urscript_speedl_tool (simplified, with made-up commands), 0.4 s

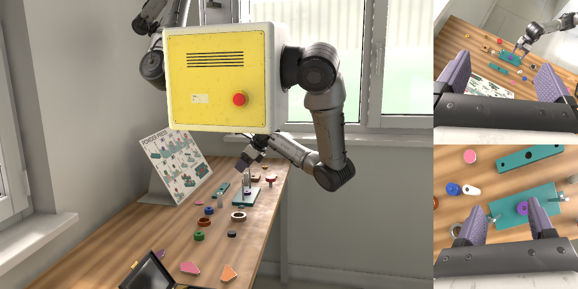R 84 469 1480, -54 80 25, 43 0 90, 60. L -143 5 1609, 82 57 2, 2 0 -100, 94. Base. Camera 620, -1 25 97, 100 4 0

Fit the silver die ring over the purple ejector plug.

right: speedl(in_tool([-0.017, -0.215, -0.055, 0.12, 0.03, -0.16]), a=5)
right: rq_move(65)
left: speedl(in_tool([0.000, 0.000, 0.000, 0.00, 0.00, 0.00]), a=5)
left: rq_move(0)
set_base([0.000, 0.000, 0.000])
